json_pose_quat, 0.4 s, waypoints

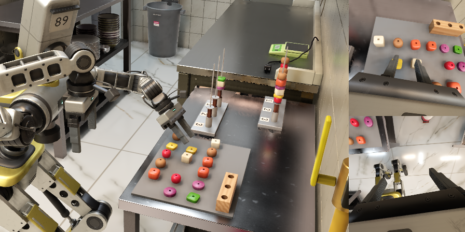R 279 -292 276, 0 0 -100, 0 -100 0, 110. L 515 88 83, 67 -21 -71, -31 -95 -1, 42. Base. Camera 603 -1158 812, -10 88 -46, 99 14 5
{"right": {"position": [0.279, -0.292, 0.276], "rotation": [0.000, 1.000, 0.000, 0.000], "gripper": 0.110}, "left": {"position": [0.515, 0.088, 0.083], "rotation": [0.057, 0.913, -0.144, 0.378], "gripper": 0.042}, "base": [0.000, 0.000, 0.000]}

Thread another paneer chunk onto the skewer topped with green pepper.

{"left": {"position": [0.518, 0.046, 0.075], "rotation": [0.058, 0.912, -0.144, 0.379]}}
